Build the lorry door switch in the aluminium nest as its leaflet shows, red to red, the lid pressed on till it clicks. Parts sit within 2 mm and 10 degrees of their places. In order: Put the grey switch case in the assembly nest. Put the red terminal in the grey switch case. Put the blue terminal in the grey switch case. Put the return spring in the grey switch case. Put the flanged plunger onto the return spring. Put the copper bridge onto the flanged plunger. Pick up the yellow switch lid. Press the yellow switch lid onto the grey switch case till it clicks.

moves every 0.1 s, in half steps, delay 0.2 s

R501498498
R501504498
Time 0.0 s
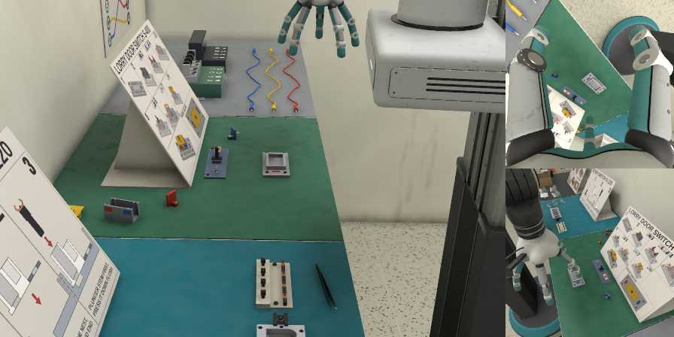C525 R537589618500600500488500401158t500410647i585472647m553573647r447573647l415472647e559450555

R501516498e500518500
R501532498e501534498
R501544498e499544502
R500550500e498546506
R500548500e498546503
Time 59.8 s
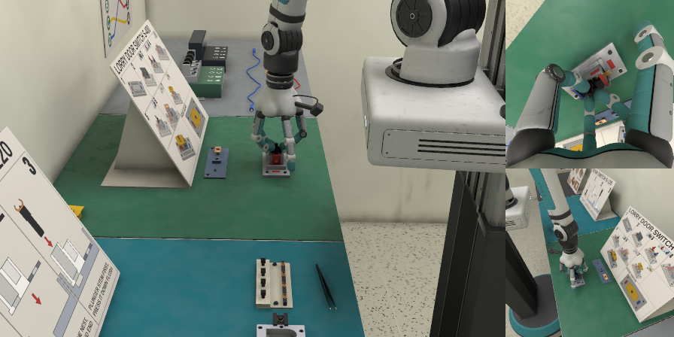C525 R514641584498600500400498501015t500484633i593470643m509512632r491512633l406470643e536483558

R501492498i509497494l490497492
R501484498i507498495l494498495
R503478499i506498495
R500476500t500498500m501502500r499501500l497499498
R491478503t500495500i503499497m503504500r497504500
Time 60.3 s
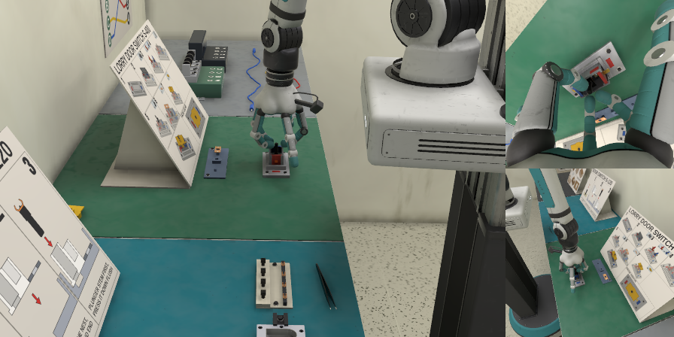C525 R513639584498600500400498501018t500483633i609465633m510514632r490514633l390464631e537482557

R476482511t500494500m504505500r497505500
R453486522t500496500r497504500
R431490534
R412496543499500497500
R401502546
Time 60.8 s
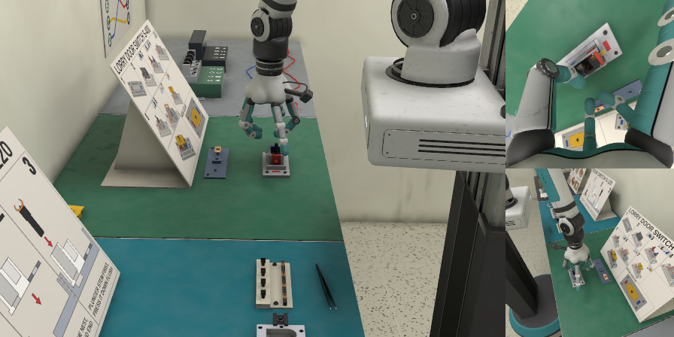C525 R506635588498600500400498501029t500477633i612464629m513518632r487518633l387463629e537480554

R406512542
R422524535
R445534526
R469536515
R487524506502500501500
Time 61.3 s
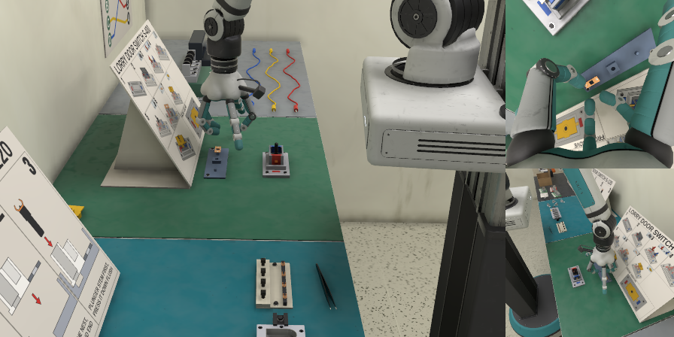C525 R482638599500600500400500501030t500477633i612464629m514519632r486519633l387464629e525490558

hold
hold
hold
R501510498500502500500t500502500m499499500r501498500
R501520498t500502499r501499499
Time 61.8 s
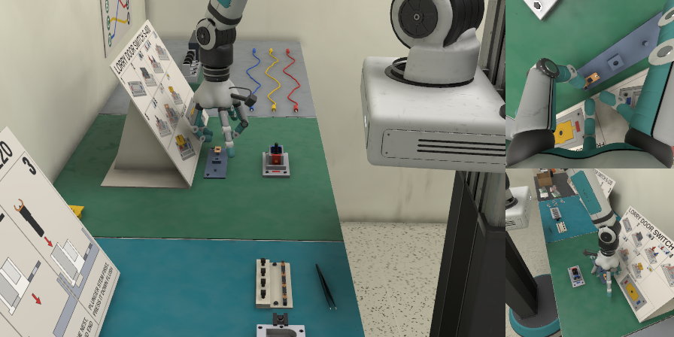C525 R479643600500600500400500501030t500477633i612464629m514519632r486519633l387464629e522496561

R501526498t500504498i497501503m498498499r502497498l503501502
R501526498t500499500i501500500m500500501r500499500l501500500
R503522499t500501499i499500501m499499499r501499499l501500500
R503514499t500499501i501500499m500499500r500500501l498499498
Rt500500501m500499500
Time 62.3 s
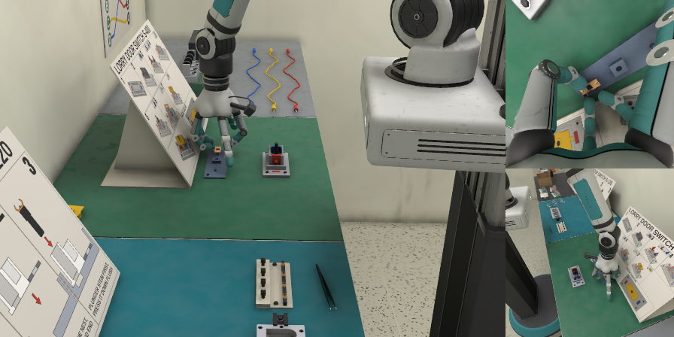C525 R479649600500600500400500502026t500479632i612464630m513518632r487517632l389464631e520500562

R501500498
Rt500501500m499499500r501499500
Rt500505500m497497500r503496500
Rm497496500
Rt500505500m497496500r503496500
Rt500505500m497496500r503496500
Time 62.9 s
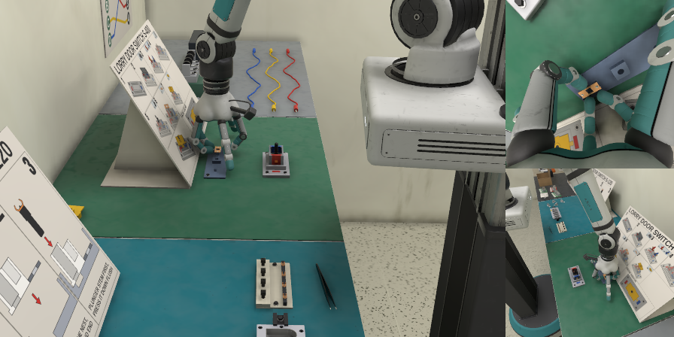C525 R479650600500600500400500502021t500482632i612464629m511515632r489515633l387463629e519501563

Rt500505500m497496500r503496500
Rt500499500m497496500r500499500
Rt500501498i499500501m500499498r501498498l501500501
Rt500504497i496501504m499498497r502497497l503501503
Ri494502505m500499498l506502505
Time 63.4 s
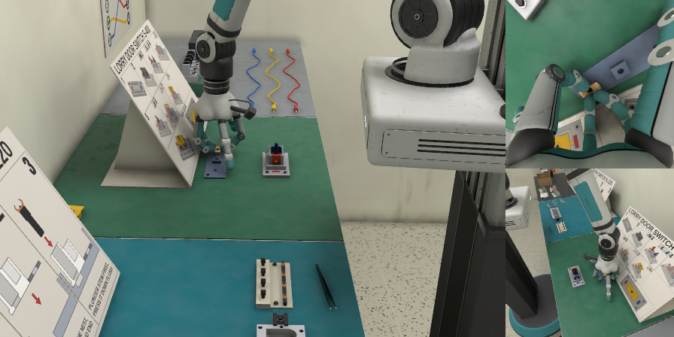C525 R479650600500600500400500502012t500485633i612464629m508511633r492511633l387463629e519501563

Ri494502505l506502505
R503498499t500502499i494502505m500498499r500498499l506502505
R501494498i494502505l506502505
R501488498i494502504l506502504
R501482498i494502504l506502504
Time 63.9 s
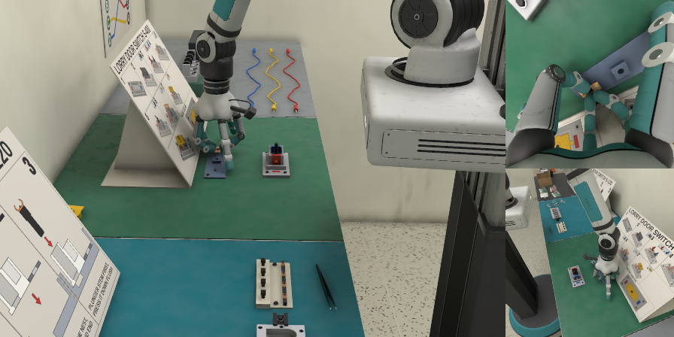C525 R479650600500600500400500502010t500487632i605466636m508511632r493511632l395466635e519501563

R503478499i496501503l506502504
R503476499i495501503l506502504
R503478499i497501502l506502503
R500482500i499500500
R500488500i499500500
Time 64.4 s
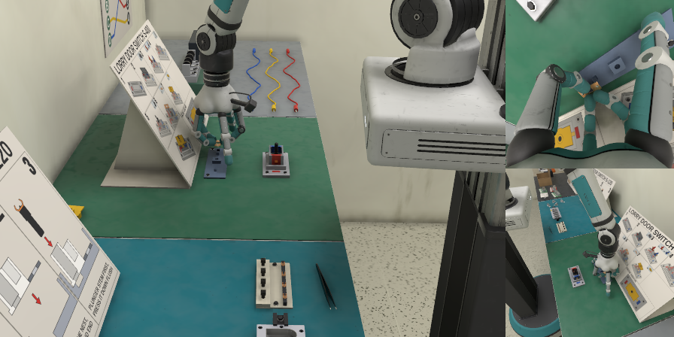C525 R480645600500600500400500502010t500487632i597468642m508511632r493511632l404469641e521498562

hold
Ri497501501
hold
R504498498
R513494494498500499500
R525488487496500495500
R549486477490500489500
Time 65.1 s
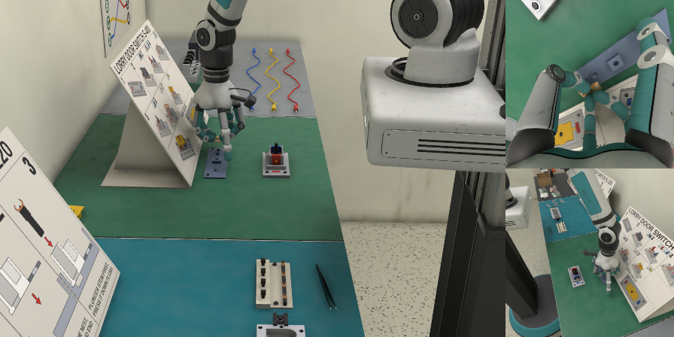C525 R479643600500600500400500502010t500487632i593470643m508511632r493511632l407470643e521496561

R568486468488500485500
R588484459484498480500
R596478455484498477500
R592478457483498479500
R579482463486498481500
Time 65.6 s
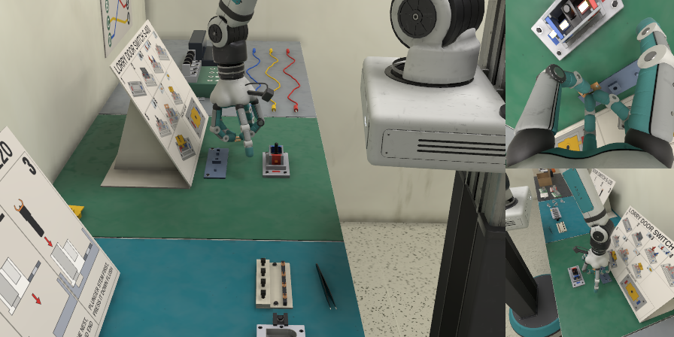C525 R494640593511599491401511501010t500487632i593470643m508511632r493511632l407470643e526492560

R557488475490500486500
R534492484494500491500
R518494490496500495500
hold
Rt500503498m500497499r499498500
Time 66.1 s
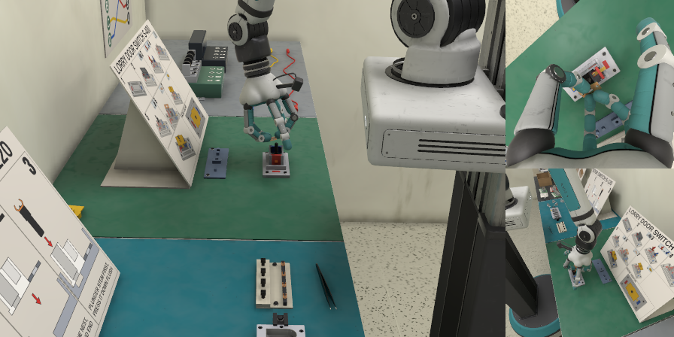C525 R512636585524595481403525498010t500487632i593470643m508511632r493510632l407470643e530488560

hold
R502500501
R502506501500498500500
R502510501
R501510498
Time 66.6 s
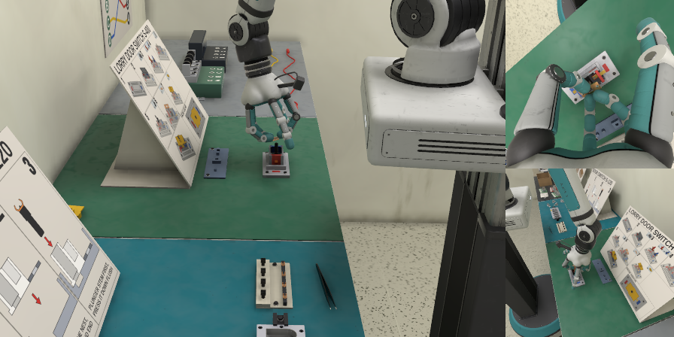C525 R513636584525595480403525498010t500487632i593470643m508511632r493510632l407470643e531488560

R501506498
R503502499
R503502499
R504500498
R505500496501500503500
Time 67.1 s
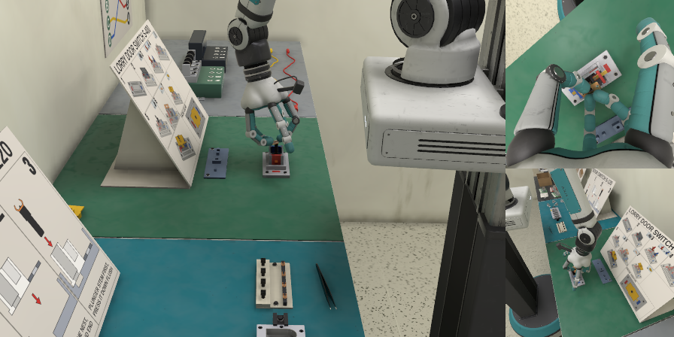C525 R513638584526595480403526497010t500487632i593470643m508511632r493510632l407470643e529489561

R505500496505500510500
R505500496509500520500
R504502498516500527500
R504504498522500529500
R504502498517500518500
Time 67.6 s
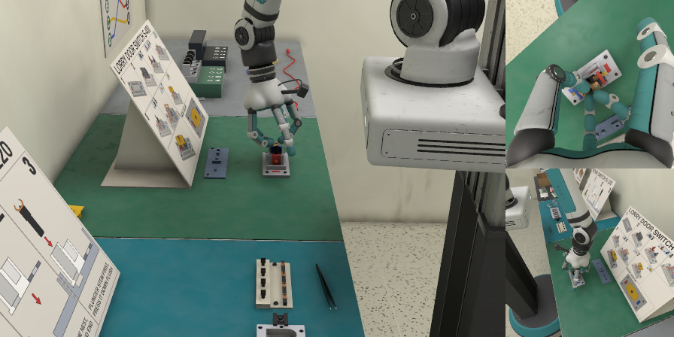C525 R513639584518597483402518498010t500487632i593470643m508511632r493510632l407470643e532487560

hold
R500498500
hold
hold
hold
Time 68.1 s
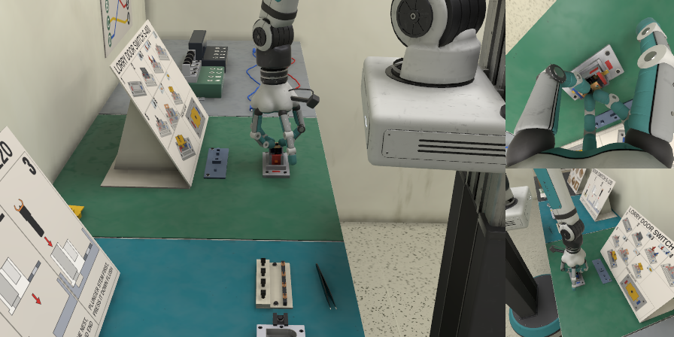C525 R513640584505600494400505499009t500487632i593470643m508510632r492510632l407470643e535483558

R501504498506500506500
R503512499511500512500
R503512499509500508500
R503508499t500502499m500498499
R501504498t500501500m500499500r500499500
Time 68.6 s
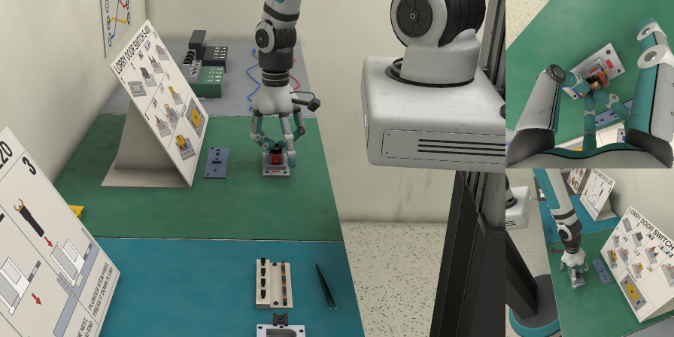C525 R513641584501600498400501499009t500487632i593470643m508510632r492510632l407470643e536483558

Rt500499500m500501500r500501500
Rm501501500r499501500
Rt500498500
Rm501501500r499502500
Rt500496500m502503500r498503500
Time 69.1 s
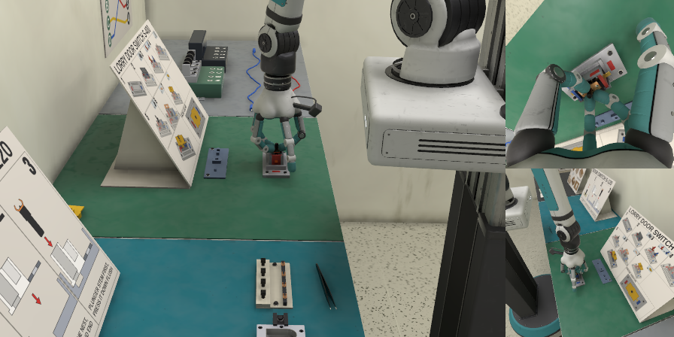C525 R513642584500600499400500499011t500487632i593470643m508511632r492511632l407470643e535484558

Rt500495500i507498496m503504500r497505500l493498496
Ri513496492l489497494
Ri514496491l489496493
Ri512496491l490497493
R500490500i508498494m501501500l491497493
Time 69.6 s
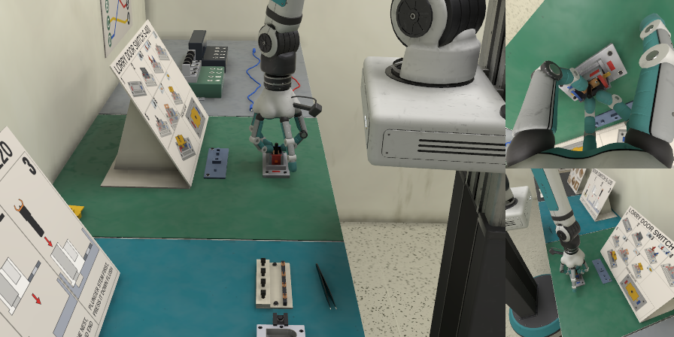C525 R513642584500600499400500499021t500481632i599468639m511515632r489515632l401468640e535484558

R500482500i505498496l493498494
R501474498l495498496
R503470499
R503470499
R503476499
